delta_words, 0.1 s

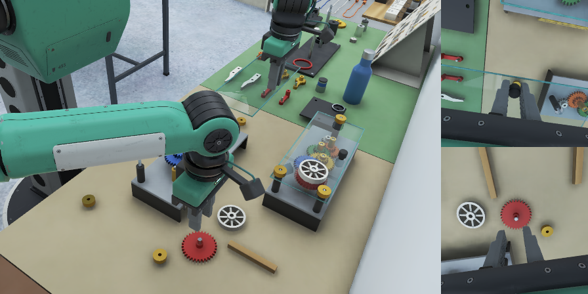R 9 518 408, 0 100 1, -51 0 -86, 26. L 171 455 780, 0 100 0, -52 0 -85, 17. Base. Camera 605, 6 65 75, 100 -9 0

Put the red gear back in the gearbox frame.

R right 1 down 30 near 5 tipaway 0 L right 0 tipaway 0 close 16 B500500500
